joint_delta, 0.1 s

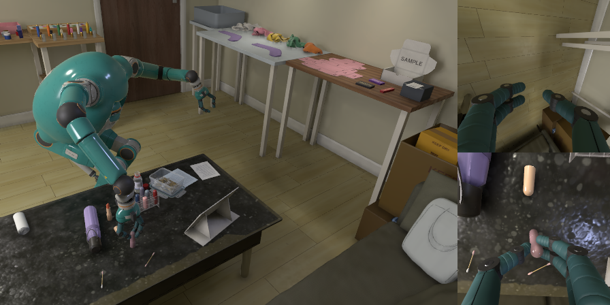R joints -48 119 37 72 132 -44 -73, 452 -613 475, 2 2 -100, 59 80 3, 6, tips 0 -11 144, 12 12 145, -12 13 146. L joints 42 73 3 120 -134 87 74, 559 415 575, 47 19 -86, 67 56 48, 27, tips 0 23 145, 12 -21 146, -12 -21 146. Torso joints 157. Base. Camera 896 -1522 1438, -9 85 -51, 99 14 6

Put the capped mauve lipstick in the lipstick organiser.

R487510496498512509495494t500524487i500480491m500480491 L504500498500500503501501t500501499i500500500m500500500 B500500500
